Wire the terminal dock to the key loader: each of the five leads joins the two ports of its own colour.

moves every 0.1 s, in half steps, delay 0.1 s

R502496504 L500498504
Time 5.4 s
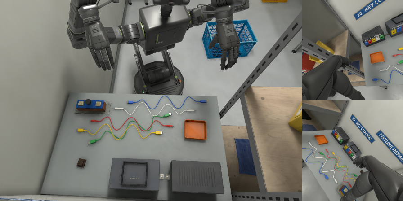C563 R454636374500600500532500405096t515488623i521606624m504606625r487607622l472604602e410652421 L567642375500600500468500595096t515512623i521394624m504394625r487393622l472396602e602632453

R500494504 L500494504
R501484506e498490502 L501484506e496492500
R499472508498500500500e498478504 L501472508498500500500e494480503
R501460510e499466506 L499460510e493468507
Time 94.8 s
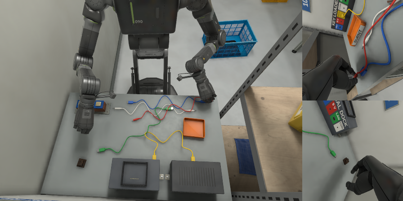C563 R419693317451587492516500401015t515526625i515568626m506543574r490540566l479539559e404685406 L577719364557582497500504600000t514464625i516443626m507456568r490459560l479460555e594691453

L500514500
hold
hold
hold
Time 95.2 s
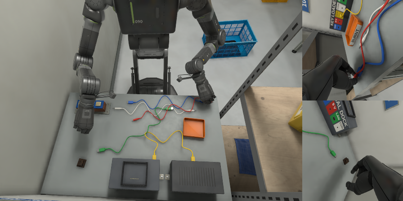C563 R419693317451587492516500401015t515526625i515568626m506543574r490540566l479539559e404685406 L577720364557582496500505600000t513464625i516443626m507456568r490459560l479460555e594691454

L500504500
L500508502
L500508502t502494498i501506498m500500501r500500501l500500501
L502508502
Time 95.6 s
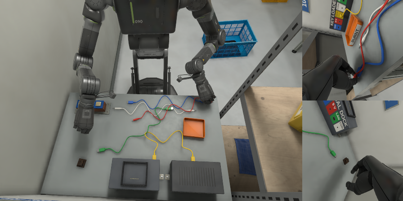C563 R419693317451587492516500401015t515526625i515568626m506543574r490540566l479539559e404685406 L577721364557582496500505600000t512463625i516443626m507457568r490459560l479460555e594691454

L500506500t503495498m500500502
L496506500r500500501l501500501
L498506500t504495499
L502504502i501505499m500500501r500500502
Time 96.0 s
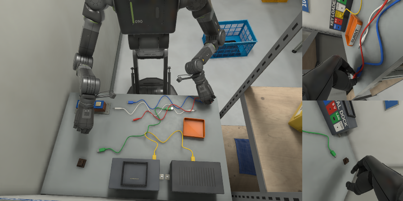C563 R419693317451587492516500401015t515526625i515568626m506543574r490540566l479539559e404685406 L577721364557582496500505600000t512464624i516443626m507457570r490459562l479460556e593692454

Ll500500501
L498504502m500500501
L498504500t503495499
hold
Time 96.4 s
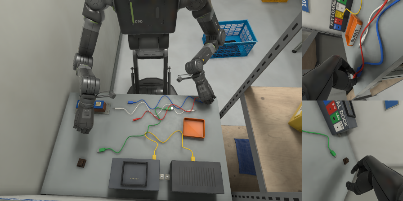C563 R419693317451587492516500401015t515526625i515568626m506543574r490540566l479539559e404685406 L577721364557582496500505600000t512464625i516442627m507457571r490459563l479460557e594692454

hold
Lm500500501
hold
Lt504495499
hold
Lt505491498i501509497
Lt505487496i502513495m500500497r500500498l500500498
Lt505485496i502514495r500500497
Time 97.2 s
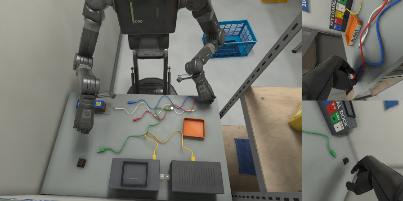C563 R419693317451587492516500401015t515526625i515568626m506543574r490540566l479539559e404685406 L577721364557582496500505600000t512464625i516443626m507457572r490459563l479460557e594692454

Lm500500497l501499498
L500500502m500500497r500500497l501499498
L500494502t506485495m500500497l501499498
L500484500e509496491
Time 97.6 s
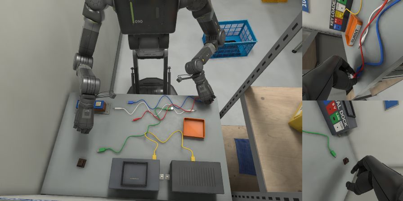C563 R419693317451587492516500401015t515526625i515568626m506543574r490540566l479539559e404685406 L577721364557582496500505600000t512463625i516443626m507456567r490459560l479459554e594691454

L500472500i502514495m500500497r500499497l500500498
L500466498t503490497i502511497
L500466500t501493498i501508498m500499498
L500472500m500499500r500499501
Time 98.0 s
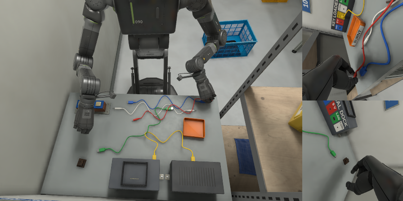C563 R419693317451587492516500401015t515526625i515568626m506543574r490540566l479539559e404685405 L577716364557582496500505600000t516463625i516442627m507456564r490458557l478459552e595691452

Lt500493498i501509497m500500502r500500502l500500501
Ll500500502
hold
hold
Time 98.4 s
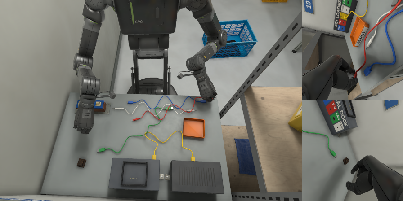C563 R419693317451587492516500401015t515526625i515568626m506543574r490540566l479539559e404685405 L577713364557582496500504600000t515464625i516443626m507456566r490458559l478459553e595691452

R525508511498498502500t500504499i500497499 L491496495500504498500
R552518521498496504500t501512497i502490497m500500498r500500498l500500499 L481494488500510496500
R580530532497494506500t500505499i500496499m500501500r500501500l501500500 L474492483500514496500
R588532535497494508500t501511497i502490498m500500498r500500498l500500499 L472492481500516496500
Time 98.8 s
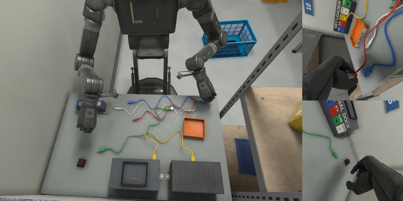C563 R425695319450586490518499402005t516532623i516562624m506543573r490540565l479539559e408687407 L575713362558581494504505600000t515464625i516443626m507456566r490458559l478459554e595691450

R596534538497494508500t501516494i502484495m500500497r500500497l501500497 L472492481500516496500
R596534538497494508500t502520493i503481493r500500497 L470492481500516496500
R596534538495494509500t499489503i498510503m500500502r500500502l500500501 L470492481500516496500t499492498m500500501r500500501
R596534538495494509500m500500502r500500502l500500502 L470492481500516496500
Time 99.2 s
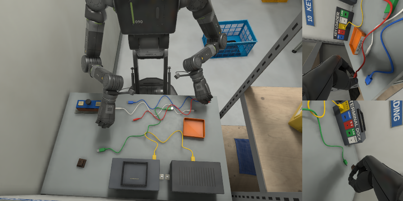C563 R443702326445582486522498402000t516542621i517552622m506544570r490540563l479539556e417692410 L569712359559579488515504599000t515464625i516443626m507456566r490458559l478459554e594692446

R596534538495494509500m500500502r500500502 L472490481497516494500
R596536538497494508500m500500501r500500501l500500501 L472490481497516494500
R594536539497492508500 L472492481500516496500
R590534537497492508500m500500501r500500501 L472494483500516496500
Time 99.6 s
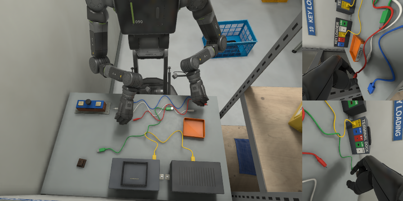C563 R462708333441579481526497403010t515529624i515564625m506544573r490540565l479539559e428696412 L564710355561577480525505597000t513464625i516443626m507456567r490458560l478459554e593692442

R580530532497494506500 L474492485500514496500
R563522524496496504500 L476492486500512496500
R535512512 L485494491500508498500
R513504505
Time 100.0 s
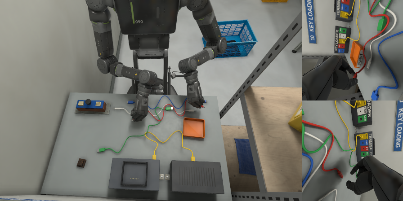C563 R476714339438575477530495405011t515528624i515565625m506544574r490540566l478539559e436698414 L560709351561576475534504594000t513464625i516443626m507456567r490458560l478459554e592692439

hold
hold
L498498500
hold
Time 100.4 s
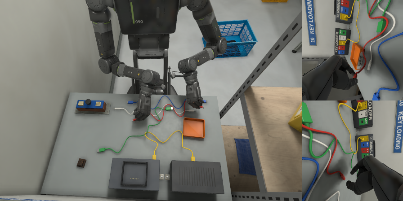C563 R477714339438575477530495405011t515528624i515565625m506544574r490540566l478539559e436698414 L559709351560576474535504594000t513464625i516443626m507456567r490458560l478459554e592692439

R498500500
R498502498 L496498498t502491497
hold
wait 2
R496508500499498508500
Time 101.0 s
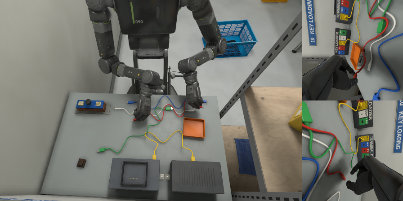C563 R477714339439575477530495405011t515528624i515565625m506544574r490540566l478539559e436698414 L559709351560576474535504594000t514464625i516443626m507456567r490458560l478459554e592692439

R496520500495498515500
R494528501496498517500
R496530500495498513500
R496528500e494498501
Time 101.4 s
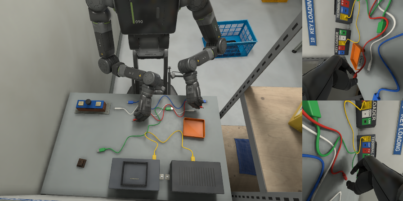C563 R476718339433570475531496405011t515528624i515565625m506544574r490540566l478539559e436698415 L559709351560576474535504594000t514464625i516443626m507456567r490458560l478459554e592692439

R498526500
R498514498500500500500
R498506500
L498498500
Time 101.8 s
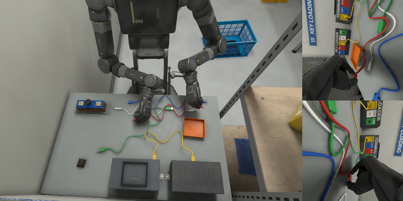C563 R477722339431568474532496405011t513528624i515565625m506544574r490540566l478539559e435698415 L559709351560576474535504594000t514464625i516443626m507456567r490458560l478459554e592692439

hold
Rt503500501
Rt502505500i500495500
R496504498
R496506498t502506500i500494500
Rt502506500i501493500
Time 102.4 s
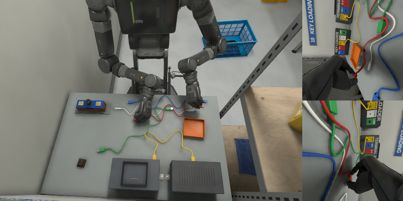C563 R477722338431568474532496405006t513531625i515562626m506544574r490540566l478539559e435698415 L559709351560576474535504594000t514464625i516443626m507456567r490458560l478459554e592692439

Rt502506500i501493500
Rt502506499i501492499
Rt502506500i502490499
Rt501502499i501492498
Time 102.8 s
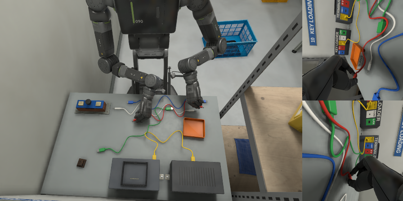C563 R477721338432568473532495405001t514536625i515559627m506544574r490540566l478539559e435698415 L559709351560576474535504594000t514464625i516443626m507456567r490458560l478459554e592692439

Rt502506498i502489497m500500499r500500499l501500499
Rm500500497r500500497l501500497
Rt502507498i502488496
Rm500500497r500500497
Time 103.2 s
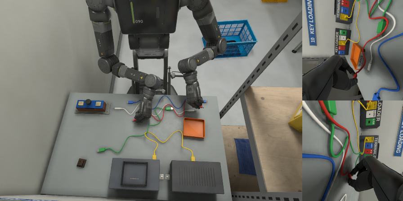C563 R477721338432568473532495405000t514537624i516558627m506544572r490540564l479539557e435698415 L559709351560576474535504594000t514464625i516443626m507456567r490458560l478459554e592692439

R494500503m500500497r500500497l500501498
R494486503
R489474509502504498500i502489497m500500497r500501498l500501498
R484466520502508496500t500506499i501492498m500500497r500501498
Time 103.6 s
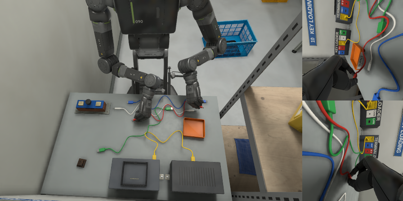C563 R476719339432568474531496405000t515536624i516556626m506544569r490540561l479540555e435698415 L559709351560576474535504594000t514464625i516443626m507456567r490458560l478459554e592692439

R475474535501512492500i501493498m500500498
R467484548503518490500r500501500
R458494557503520488500m500500501
R456496559503522486500t501507498
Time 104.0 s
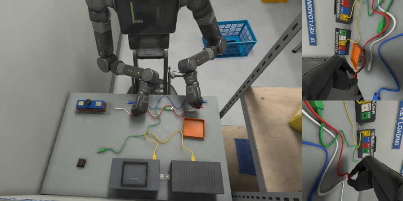C563 R471716347434573482521495402000t514535625i516556626m506544567r490541560l479540554e433700420 L559709351560576474535504594000t514464625i516443626m507456567r490458560l478459554e592692439

R456498559503522486500
R458496559503522486500e478510540
R458498557503522488500e476508539 Lt500492498
R459496552503520488500
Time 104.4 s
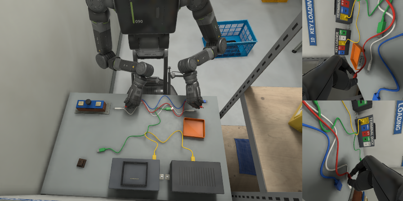C563 R463716359439579492507495400000t514536625i516556626m506544568r490542560l479540554e428702428 L559709351560576474535504594000t514464625i516443626m507456567r490458560l478459554e592692439

R470498539503516492500
R484498522502508496500
hold
hold
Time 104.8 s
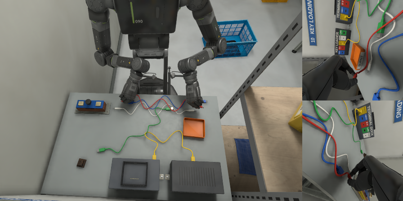C563 R459716365442582496500496400000t514536625i516556626m506544568r490542560l479540554e426702433 L559709351560576474535504594000t513464625i516443626m507456567r490458560l478459554e592692439

hold
hold
hold
R500500498
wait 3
R500508500 Lt502491498
R500518500
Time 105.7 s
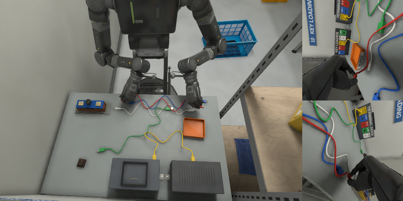C563 R460716364442582496500496400000t514536625i516556626m506544568r490542560l479540554e426702433 L559709351560576474535504594000t513464625i516443626m507456567r490458560l478459554e592692439

R498524500
R498522500
R498514500
hold
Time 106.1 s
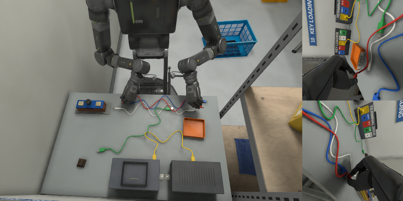C563 R460720364442581497500496400000t514536625i516556626m506544568r490542560l479540554e426703434 L559709351560576474535504594000t513464625i516443626m507456567r490458560l478459554e592692439

hold
R500506498
R498508498
Rt502506498i501494498m500500501l500500501
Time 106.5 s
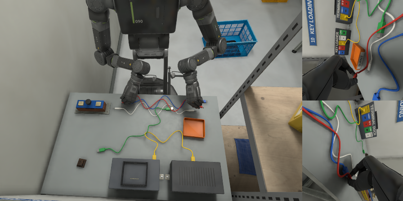C563 R460721364442581496500496400000t513535625i516556626m506544568r490542560l479540554e426703434 L559709351560576474535504594000t513464625i516443626m507456567r490458560l478459554e592692439

R496508500r500500501
R498508500t503505499i501495499m500500502l500500502
R502506500r500499502
R498506500
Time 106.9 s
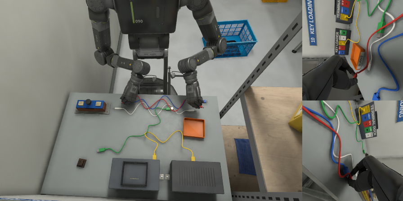C563 R460721364442581496500495400000t512535624i516557627m506544569r490541561l478540556e426703434 L559709351560576474535504594000t513464625i516443626m507456567r490458560l478459554e592692439

R494504499t504504499m500500501
R496504498m500500501l501500501
R500504500r500500501
R500504500m500500501
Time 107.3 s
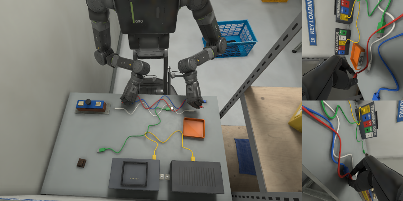C563 R460721364442581496500495400000t513535624i516556627m506544570r490541562l479540557e426703434 L559709351560576474535504594000t513464625i516443626m507456567r490458560l478459554e592692439

R498504500
hold
hold
Rt504509498i501492497
Rt505513497i502488496m500500498r499500498l500500498
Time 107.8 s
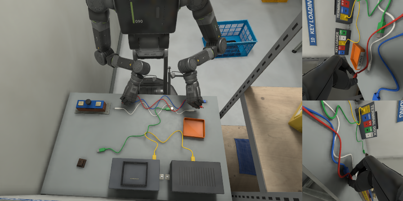C563 R460721364442581496500495400000t513535624i516556627m506544571r490541563l479540557e426703434 L559709351560576474535504594000t513464625i516443626m507456567r490458560l478459554e592692439

Rt505515495i502486495m500500497r500500497
R498502498t505514496l500500498
R498496498m500500497r500500497l500500498
R498488498m500500497l500501498
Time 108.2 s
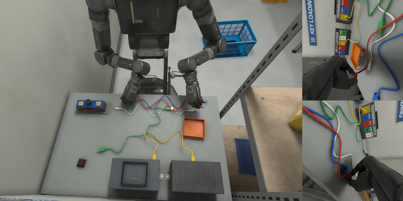C563 R460721364442581496500496400000t513536624i516556626m506544568r490541560l479540555e426703434 L559709351560576474535504594000t513464625i516443626m507456567r490458560l478459554e592692439

R498478498
R500470498t503510497i502490497m500500497r500501498l500501498
R500466500t502507498i501493498m500501498
R500468500m500501500r500501499
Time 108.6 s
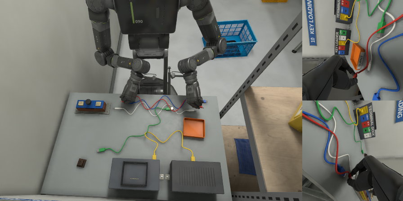C563 R460716364442582496500496400000t515536625i516557627m506544564r490541558l478541552e427703433 L559709351560576474535504594000t513464625i516443626m507456567r490458560l478459554e592692439

R498478500t501508498m500500501r500501501l500500501
Rm500499502
hold
hold
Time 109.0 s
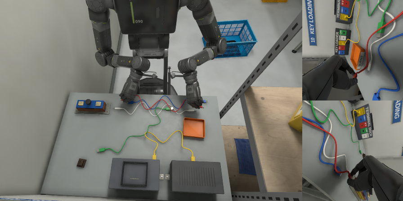C563 R460713365442582496500496400000t515536625i516557627m506544566r490542559l478541553e427702432 L559709351560576474535504594000t513464625i516443626m507456567r490458560l478459554e592692439

R505494485500490502500 L499496488502508498500
R509486471500478504500 L498492476502518496500
R516480456501466506500e480488462 L496488464504528496500
R517476452503462508500e475486456 L496486460504532496500
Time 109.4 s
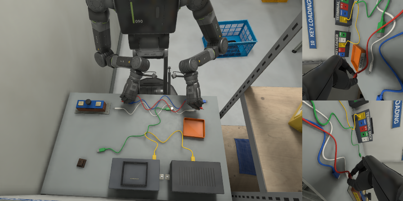C563 R461711360441580490512496401000t515536625i516557627m506544566r490542559l478541553e426701428 L559708347559575469544502590000t513464625i516443626m507456567r490458560l478459554e595690437

R519478450503460508500 L497486456506534495500
R519478448503458508500 L497486454506536495500t502490497r500500499
R519482446501458506500t500509497i502490497l501499500 L495488452506536495500t502488496i502510497m500500499l501500499
R518484444501458506500t500510497i502489497m500501499 L495492452504536496500t502487496i502511497m500499498r500499498
